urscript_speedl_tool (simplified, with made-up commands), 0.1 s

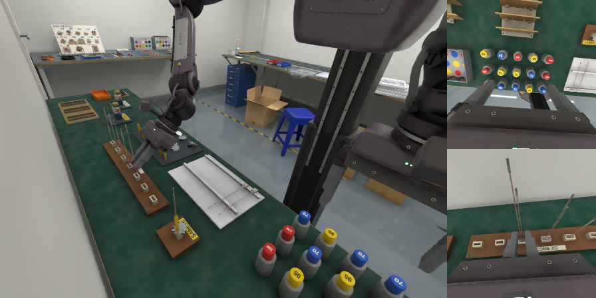R -229 367 470, -57 66 -49, -65 0 76, 14. L 208 214 168, 0 100 0, -65 0 76, 110. Base. Camera 430, 3 54 84, 100 -6 0

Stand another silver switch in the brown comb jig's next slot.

right: speedl(in_tool([0.000, 0.000, 0.000, 0.00, 0.00, 0.00]), a=5)
right: rq_move(234)
left: speedl(in_tool([0.000, 0.000, 0.000, 0.00, 0.00, 0.00]), a=5)
left: rq_move(0)
set_base([0.000, 0.000, 0.00])
